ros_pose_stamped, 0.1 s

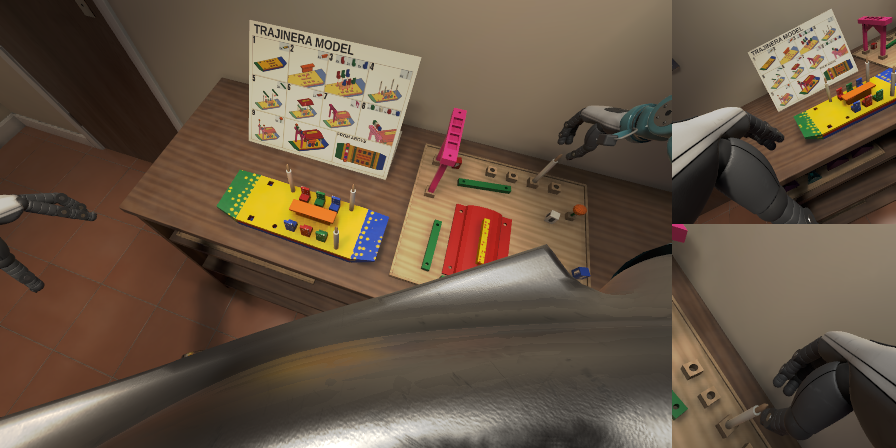R 373 -661 157, 3 -1 -100, 95 -32 4, 27, tips 15 26 125, 22 68 125, 4 68 125. L 375 327 263, -16 -25 -96, -84 54 0, 96, tips 15 12 123, 21 -106 124, 4 -106 125. Base. Head -17 63. Camera 87 -19 681, 43 -13 -89, -30 -96 0
right_pose: {position: {x: 0.3727, y: -0.6606, z: 0.1573}, orientation: {x: 0.812, y: 0.583, z: 0.010, w: 0.015}}
right_gripper: {position: 0.0273}
right_thumb: {thumb_x: 0.0151, thumb_y: 0.0258, thumb_z: 0.1246}
right_index: {index_x: 0.0215, index_y: 0.0679, index_z: 0.1254}
right_middle: {middle_x: 0.0042, middle_y: 0.0682, middle_z: 0.1249}
left_pose: {position: {x: 0.3750, y: 0.3265, z: 0.2630}, orientation: {x: 0.473, y: -0.868, z: 0.073, w: 0.131}}
left_gripper: {position: 0.0960}
left_thumb: {thumb_x: 0.0152, thumb_y: 0.0120, thumb_z: 0.1231}
left_index: {index_x: 0.0212, index_y: -0.1057, index_z: 0.1242}
left_middle: {middle_x: 0.0041, middle_y: -0.1062, middle_z: 0.1253}
base: {forward: 0.0000, left: 0.0000, turn_left: 0.000}
head: {pan: -0.301, tilt: 1.099}

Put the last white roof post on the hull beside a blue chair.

right_pose: {position: {x: 0.3730, y: -0.6596, z: 0.1483}, orientation: {x: 0.813, y: 0.583, z: 0.010, w: 0.015}}
right_gripper: {position: 0.0271}
right_thumb: {thumb_x: 0.0151, thumb_y: 0.0264, thumb_z: 0.1246}
right_index: {index_x: 0.0215, index_y: 0.0680, index_z: 0.1253}
right_middle: {middle_x: 0.0041, middle_y: 0.0683, middle_z: 0.1249}
left_pose: {position: {x: 0.3750, y: 0.3265, z: 0.2630}, orientation: {x: 0.474, y: -0.868, z: 0.074, w: 0.131}}
base: {forward: -0.0002, left: -0.0002, turn_left: 0.000}
head: {pan: -0.299, tilt: 1.096}
